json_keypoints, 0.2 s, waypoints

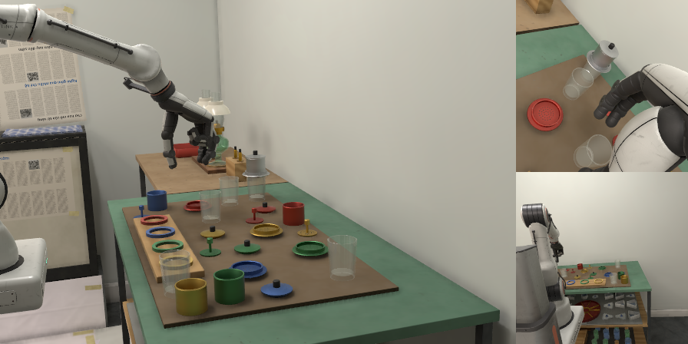R 574 202 961, -2 1 -100, 92 39 -2, 74, tips 22 19 177, 34 114 178, 9 114 178, -14 57 94, -30 55 85. Base. Camera 307 -1441 1270, 26 94 -21, 96 -28 -3
{"arm": {"points": [576.6, 200.8, 1080.7, 530.9, 183.8, 961.4, 617.3, 220.0, 959.9], "thumb": [21.5, 18.9, 176.6], "index": [33.7, 114.0, 178.1], "middle": [8.6, 113.8, 178.0], "ring": [-14.2, 57.1, 93.8], "little": [-30.5, 55.4, 84.6]}, "base": [0.0, 0.0, 0.000]}

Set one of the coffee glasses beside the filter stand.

{"arm": {"points": [613.0, 232.9, 1078.9, 565.4, 229.6, 959.3, 658.3, 237.8, 958.5], "thumb": [21.6, 18.1, 176.6], "index": [33.7, 113.0, 178.1], "middle": [8.7, 114.2, 177.9], "ring": [-14.4, 57.3, 93.2], "little": [-30.1, 55.4, 84.7]}, "base": [-0.2, -0.2, 0.000]}
